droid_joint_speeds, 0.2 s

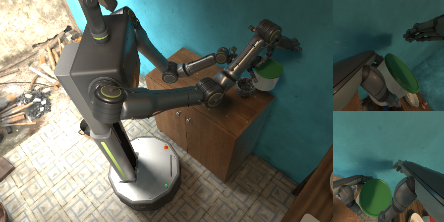R joints 70 -10 66 8 -91 1, 798 102 1215, 4 2 -100, 87 50 4, 114, tips 18 -42 127, 25 152 127, 5 153 128, -15 153 124, -37 148 100. L joints 24 4 98 24 -44 64, 785 112 1100, 49 -83 -25, -86 -51 1, 112, tips 17 10 147, 25 -120 149, 5 -118 149, -15 -116 145, -33 -115 126. Torso joints 864. Camera 362 -768 2018, -8 60 -80, 99 0 -10

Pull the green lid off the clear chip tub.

[0.00, 0.00, -0.01, 0.00, 0.00, 0.00, 0.00, 0.000, 0.000, 0.000, 0.000, 0.000, 0.000, 0.000, 0.000, 0.000, 0.000, 0.000, 0.000, 0.000, 0.000, 0.000, 0.07, 0.01, -0.09, 0.03, 0.02, -0.01, 0.15, 0.000, 0.000, 0.000, 0.000, 0.000, 0.000, 0.000, 0.000, 0.000, 0.000, 0.000, 0.000, 0.000, 0.000, 0.000, 0.000]
